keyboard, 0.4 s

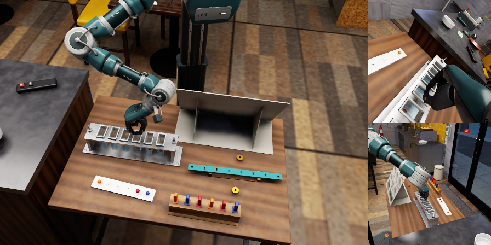R -146 971 795, 0 100 -1, -100 0 -3, 2, tips 15 34 124, 16 58 125, 6 44 67, -9 41 60, -21 40 54. Base. Camera 1099, 3 75 66, 100 -4 0

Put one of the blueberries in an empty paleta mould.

> a1 f6 w1 x2 middle 0 0 -1 ring -1 1 -1 little 0 1 -1
